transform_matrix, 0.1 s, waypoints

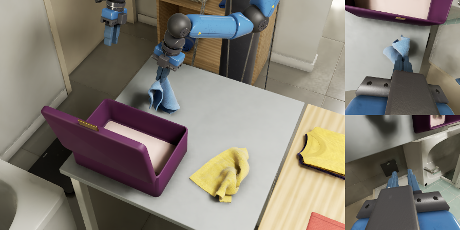R 437 -305 212, 38 0 -93, 93 0 38, 28. L 492 -55 187, 15 -22 -96, -3 -97 22, 6. Base. Camera 1448 541 1225, -58 -34 -74, -50 87 0
right matrix: -0.001 0.925 0.379 0.437 1.000 0.002 -0.002 -0.305 -0.003 0.379 -0.925 0.212; gripper: 0.028
left matrix: 0.988 -0.032 0.148 0.492 0.002 -0.975 -0.223 -0.055 0.152 0.221 -0.963 0.187; gripper: 0.006
base: 0.000 0.000 0.000

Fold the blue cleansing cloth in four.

right matrix: 0.003 0.929 0.371 0.437 1.000 0.000 -0.008 -0.304 -0.007 0.371 -0.928 0.212
left matrix: 0.992 -0.081 0.098 0.457 -0.063 -0.983 -0.175 -0.045 0.110 0.167 -0.980 0.149; gripper: 0.005
